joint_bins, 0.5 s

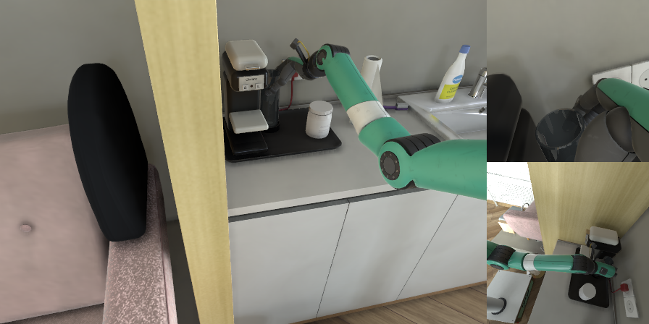R joints 90 49 59 16 -55 39, 179 -892 168, 61 -31 -73, -45 -90 1, 55, tips 23 18 153, 30 93 154, 5 94 154. Camera 534 54 656, -20 -75 -63, -96 27 -1

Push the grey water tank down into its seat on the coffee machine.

128 127 124 129 134 126 85 128 128 128 128 128 128 128 128 128
